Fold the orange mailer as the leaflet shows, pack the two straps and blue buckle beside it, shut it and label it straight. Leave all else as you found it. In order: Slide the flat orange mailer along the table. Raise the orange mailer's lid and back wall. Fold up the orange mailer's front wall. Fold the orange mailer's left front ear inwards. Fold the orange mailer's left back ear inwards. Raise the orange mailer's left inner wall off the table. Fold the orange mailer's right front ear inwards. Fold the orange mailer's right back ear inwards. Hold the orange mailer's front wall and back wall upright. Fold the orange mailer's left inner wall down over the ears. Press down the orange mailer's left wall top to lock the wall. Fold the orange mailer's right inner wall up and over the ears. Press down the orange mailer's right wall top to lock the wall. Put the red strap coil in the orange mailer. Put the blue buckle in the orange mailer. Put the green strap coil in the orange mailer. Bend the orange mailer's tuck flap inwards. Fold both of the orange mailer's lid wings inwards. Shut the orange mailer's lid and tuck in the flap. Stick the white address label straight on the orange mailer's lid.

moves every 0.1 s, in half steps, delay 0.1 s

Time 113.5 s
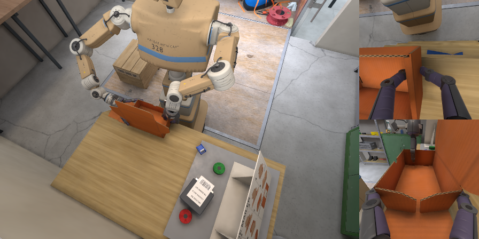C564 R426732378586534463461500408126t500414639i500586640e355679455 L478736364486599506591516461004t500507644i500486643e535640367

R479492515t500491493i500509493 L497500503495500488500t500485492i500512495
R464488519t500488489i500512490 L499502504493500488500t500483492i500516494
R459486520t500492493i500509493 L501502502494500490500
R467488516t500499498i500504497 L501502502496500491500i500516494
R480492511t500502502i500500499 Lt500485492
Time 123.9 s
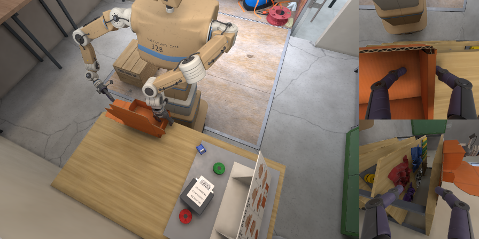C564 R380758412566530431521405478069t500457646i500543647e353684481 L470739364509600496592490462055t500537646i500465645e510643379

R505510497
R502500499 Li500499502
hold
hold
Li500498503
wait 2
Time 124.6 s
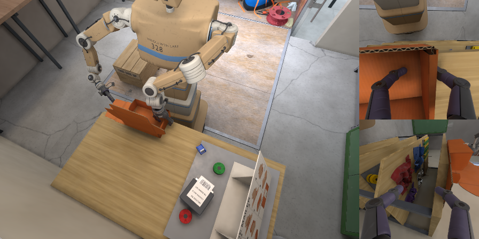C564 R381760412565531431521405478069t500457646i500543647e354685480 L469739364508600496592491461053t500536646i500466646e510643378

R504496499 Li500497502
R513496491
R523494484 Li500496502
R529484479
R528472481
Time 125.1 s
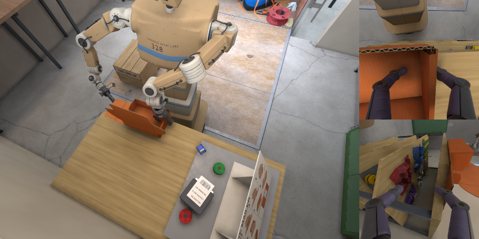C564 R384760409565531431521405478069t500457646i500543647e353684479 L469739364508600496592491461053t500536646i500467647e511643378

R519456484 Li500495502
R511442491
R508434492501498502500
R511432491505498505500 Li500495501
R517432490509500507500 Li500494501
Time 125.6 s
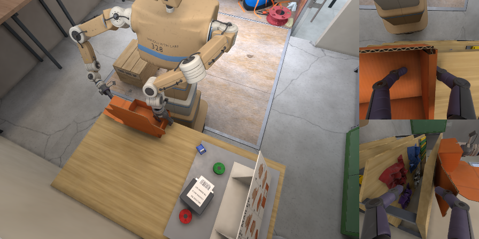C564 R388747405565532431523405477068t500457646i500542647e348670483 L470739364508600496592491461053t500536646i500466647e511643378

R527434491510500509500i500502500
R535438487511498511500
R542444485513496512500 Li500494502
R547452480513488514500
R549458472514480516500
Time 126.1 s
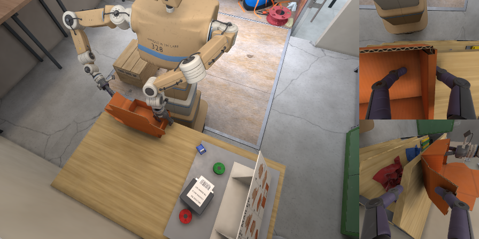C564 R396731402562546436532411467069t500457646i500542647e347659489 L470739364508600496592491461054t500536646i500466646e510643378

R546468463516472519500 Li500494502
R540478459516468519500i500502499e495496413
R531490455514468518500
R524498457512470518500 Li500493502
R519500468509476513500
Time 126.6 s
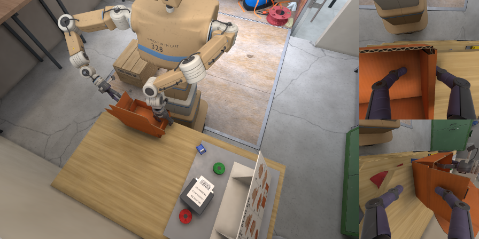C564 R406726392567563460555422469069t500457646i500543646e347658468 L470739364508600496592491461054t500536646i500466646e510643378

R514500479506484508500
R507500491
R502500499501498502500i500502501
R502498501
hold
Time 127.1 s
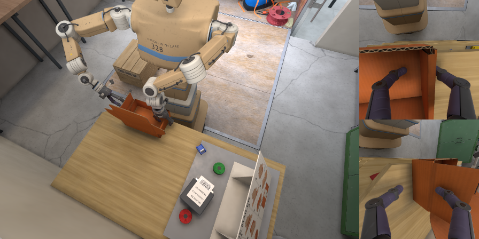C564 R408727388567568470562427472071t500457646i500544646e348658460 L470739364508600496592491461054t500536646i500466646e510643378

Li500492502
R506498500i500500501
R509496496501500502500
R514496494501498504500
R521496491502496507500
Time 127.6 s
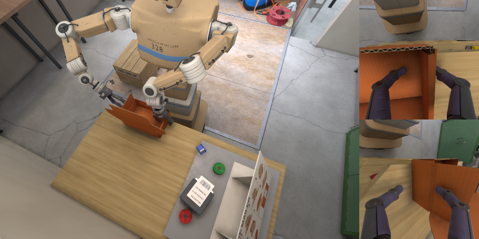C564 R409726387566569470563428472069t500457646i500543647e348658459 L470739364508600496592491461054t500536646i500466646e510643378

R527496491506496510500i500501500
R532500490506496514500
R537502494509498521500 Li500491502
R542500497512498530500i500507501
R544500498516500538500
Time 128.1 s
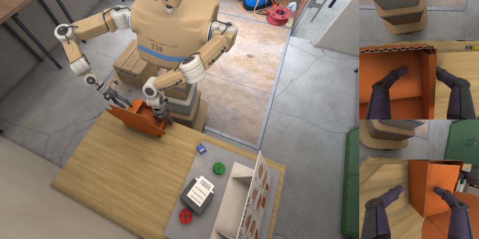C564 R417726385555580477574440470069t500457646i500543647e352654447 L470739364508600496592491461054t500536646i500466646e511643378

R544502498518500540500i500504500 Li500491502
R534502499513500535500
R521500498510500525500e543470441
R511500499506500514500i500499500
Ri500498500
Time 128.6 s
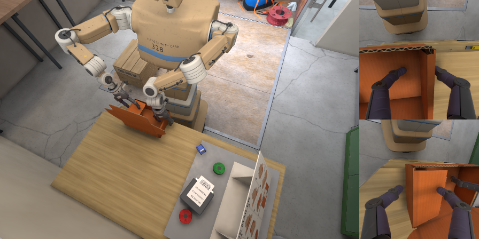C564 R423727384532594486587465464073t500457646i500547647e364647430 L470739364508600496592491461054t500536646i500465646e510643378

Ri500497500
hold
Ri500496500
R504500501t500505500i500495500 Lt500495500i500503501
R504502501501500502500i500495500 Li500504500
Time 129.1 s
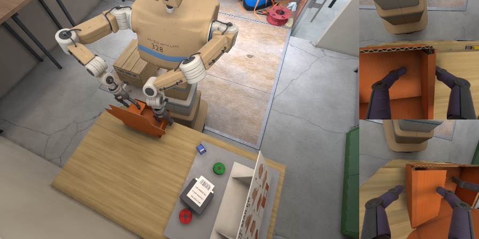C564 R423727384532594487587466464069t500459646i500545646e364647430 L470739364508600496592491461051t500534646i500466646e510643378

R504504501502500507500i500495500 L507504504t500495500i500505500
R506508502504500509500t500505500i500495500 L512502503500498500500t500495500i500505500
R508510500505500512500t500505500i500495500 L512500503t500495500
R508512502504500514500t500505500i500501500 L511496505501500502500t500495500
R506512502503500513500t500505500 L509494507t500495500i500504500
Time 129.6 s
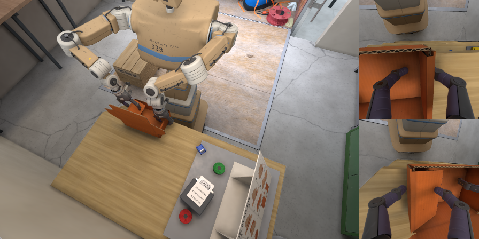C564 R424730384524597490589474463058t500466646i500540646e369646425 L471739364507600497592492462040t500527646i500470646e513643377

R506514502505500512500t500505500 L507492506501500502500t500495500i500504500
R506514502505500512500t500505500i500500501 L507492504501500502500t500495500i500504500
R506512502505500512500t500501500i500498501 L507492504501500504500t500495500i500504500
R504510501505500512500t500505499i500489500 L508494502t500495500i500504500
R503508503505500512500 L508496500501500502500t500495500i500504500
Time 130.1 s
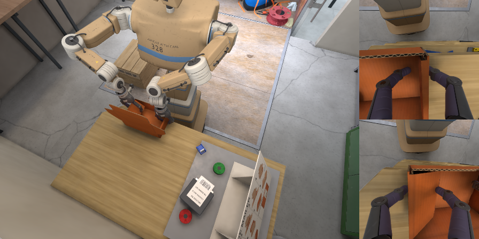C564 R424734384514599494591485462055t500470646i500541647e376646419 L472738365504600498592495462027t500519646i500476646e516642375

R501508502505500512500t500506498i500490499 L508496500501500504500t500495500i500504500
R499506502505500512500t500507499i500491499 L508496500501500504500t500495500i500504500
R501504504503500511500t500508499i500491499 L508498500501500502500t500495500i500504500
R501504504504500509500t500508499i500490499e525492486 L506498500501500502500t500495500i500504500
R499504504t500508498i500489498 L506496500501500502500t500495500i500504500
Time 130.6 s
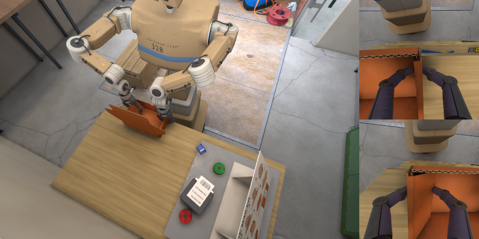C564 R423736385503600499592497462041t500476645i500533646e382645415 L473738364501600499592499462012t500511646i500482646e519641373

R499500502498500499500t500509498i500487498 L506496502501500502500t500495500i500504500
R499498504496500493500t500510498i500487498 Lt500495500i500504500
R499496504495500488500t500511498i500487498 L501498502t500496498i500506498
R499496504494500486500t500512497i500487497 Lt500487493i500519492
R499496504494500486500t500513496i500486496 Lt500478486i500530483
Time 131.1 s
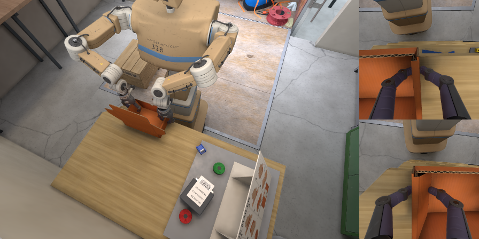C564 R422736385510599496592489462027t500481645i500525645e377646419 L474738364501600500592499462005t500508646i500486646e521641373

R499494502496500486500t500514496i500486496 Lt500476485i500531482
R502494501496500491500t500514496i500486496 Lt500475485i500531482
R504496501497500495500t500515495i500487496
Rt500515494i500485495
R506496500499500498500t500516494i500483494 Lt500476486
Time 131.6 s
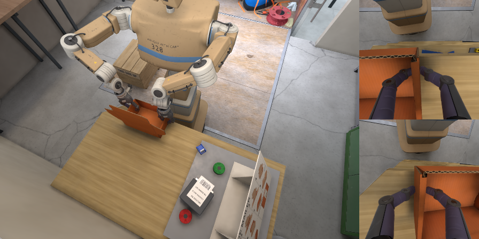C564 R422736385517598493591482462018t500486645i500520645e372647422 L474738364501600500592499462003t500507645i500488645e521641373

Ri500482493
Rt500517493i500481493
Ri500479492
R506496500497500497500t500518492i500478491
R506496502496500493500t500519491i500477490
R504494501495500488500t500520490i500476489
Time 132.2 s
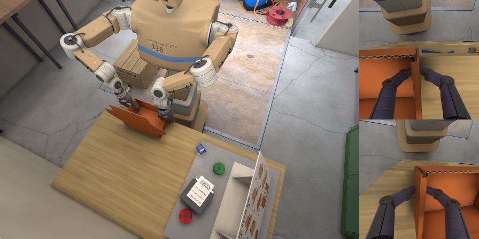C564 R422736385518598492590480462017t500486645i500520645e370648424 L474738364501600500592499462003t500507645i500488645e521641373

R504494501496500486500i500475489
R504496501494498486500t500521490i500474488
R506496502495498488500t500521490i500472487
R506496500496500491500i500470485
Rt500522489i500469484
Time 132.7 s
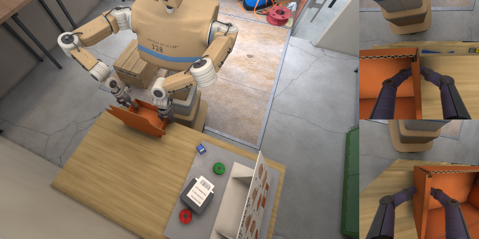C564 R421736386528595489588470463017t500487644i500521646e365650429 L474738364501600500592499462003t500507645i500488645e521641372

hold
Rt500523488i500467483
Ri500467482
Rt500524487i500466481
R506494500497500497500
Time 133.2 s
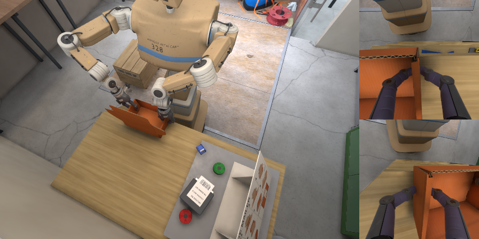C564 R421736386529595488588469463014t500488644i500518645e365650429 L474738364501600500592499462003t500507645i500488645e521641372

R506494500497500495500t500525486i500466480
R506496500498500493500
R506496500496498491500t500525486
R508496500493498488500i500473484e486506513
R506496500494500486500
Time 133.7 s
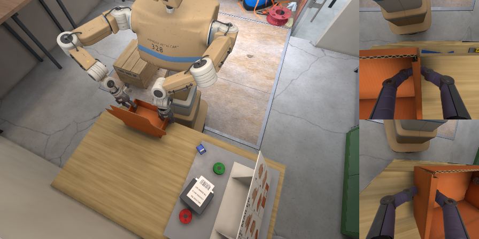C564 R421736386533593486586464464004t500490643i500511642e362651432 L474738364501600500592499462003t500507646i500488645e521641372

R506496500494500486500
R506496500495500488500
R509494498496500493500
hold
hold
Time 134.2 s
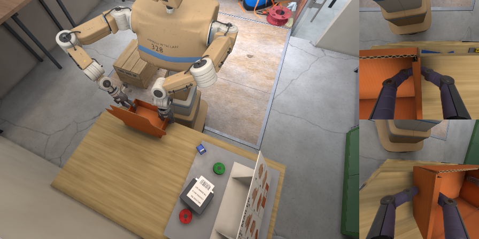C564 R421736386540590483583456465004t500491642i500512643e359653436 L474738364501600500592499462003t500508646i500488645e521641372

R504496493 L496496499
R499496487t500522488i500472483 L492496492
R495494480500502500500 L489496480500502500500
R490494470 L486496469
R487494463500502500500 L484498462500504500500
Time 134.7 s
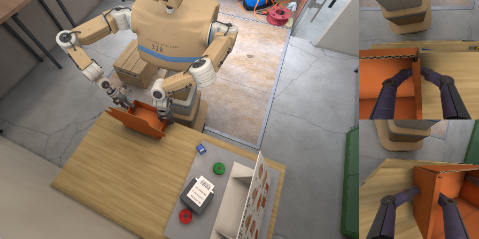C564 R419735382540590483583457464004t500492642i500513643e360653434 L473737360501600500592499461003t500507646i500488645e518642374

R487496463498504499500 L482498460
R489494464498504499500t500520489i500471481 L482498462498502501500t500475485i500530483
R491494466i500469480 L482498466498504501500
R494494476498502499500 L488496476
R499496483 L492496485499502502500
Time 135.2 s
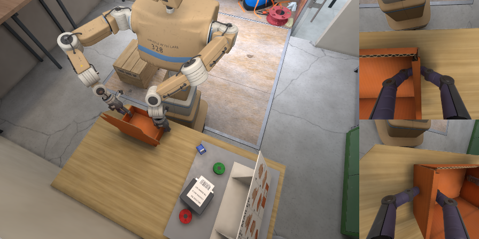C564 R415735373539590482582457462003t500494642i500514644e363652431 L468738349501600499591498459003t500507646i500488645e510646378

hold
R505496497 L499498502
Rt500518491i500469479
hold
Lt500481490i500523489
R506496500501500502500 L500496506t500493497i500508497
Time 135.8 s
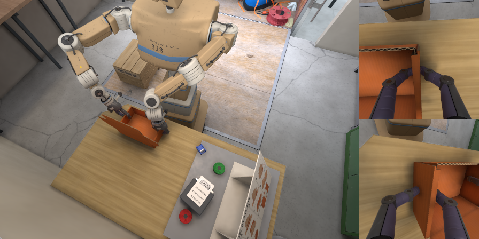C564 R414735371539590482582457462003t500494642i500514644e363652430 L467738347501600499591499458003t500507646i500488645e509647379

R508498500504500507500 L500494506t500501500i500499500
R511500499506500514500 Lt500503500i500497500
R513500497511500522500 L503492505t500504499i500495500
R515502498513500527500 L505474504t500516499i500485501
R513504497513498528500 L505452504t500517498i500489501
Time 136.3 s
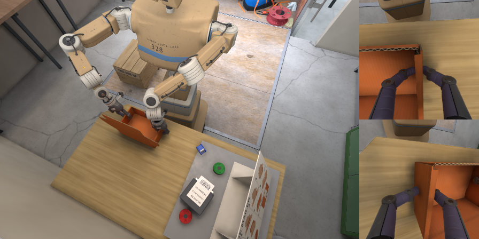C564 R415735371524596489587473459003t500493642i500513643e372649422 L467735348501600499591499458017t500516646i500483645e509645379

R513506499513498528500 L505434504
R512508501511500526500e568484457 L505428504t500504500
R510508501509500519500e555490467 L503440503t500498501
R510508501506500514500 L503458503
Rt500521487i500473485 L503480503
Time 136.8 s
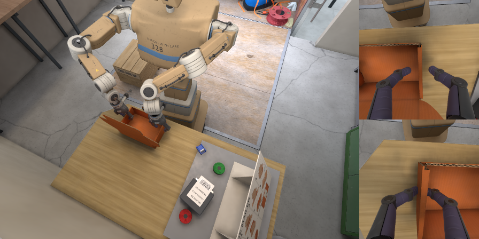C564 R415735371505600498591495458003t500492643i500511641e386644413 L467720348501600499591499458036t500527646i500475646e510635380

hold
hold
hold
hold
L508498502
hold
